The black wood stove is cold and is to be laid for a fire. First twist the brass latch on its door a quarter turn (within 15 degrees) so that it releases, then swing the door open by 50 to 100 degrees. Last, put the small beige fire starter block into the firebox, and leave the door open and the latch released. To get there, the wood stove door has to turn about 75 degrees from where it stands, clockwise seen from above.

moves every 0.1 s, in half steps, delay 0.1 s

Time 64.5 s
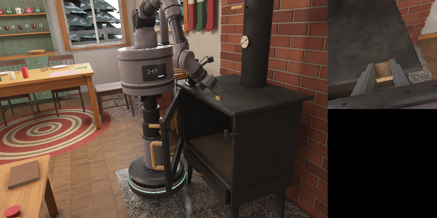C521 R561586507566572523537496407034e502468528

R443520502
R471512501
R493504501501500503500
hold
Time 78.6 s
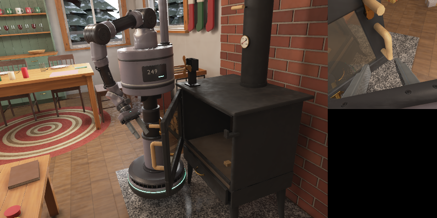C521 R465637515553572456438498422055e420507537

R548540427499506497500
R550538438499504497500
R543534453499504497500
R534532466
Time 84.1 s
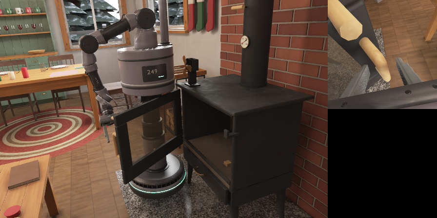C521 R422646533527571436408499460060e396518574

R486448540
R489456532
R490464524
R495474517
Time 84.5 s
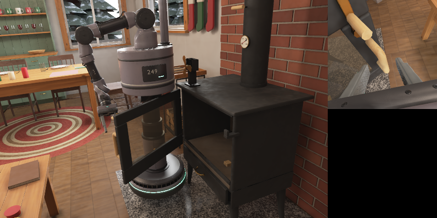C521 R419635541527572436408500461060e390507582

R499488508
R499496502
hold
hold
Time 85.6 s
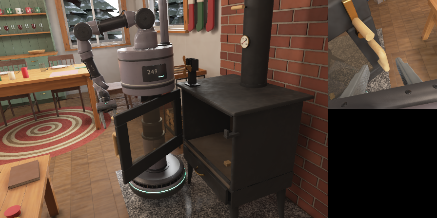C521 R418632544527572436408500460060e389503584

done
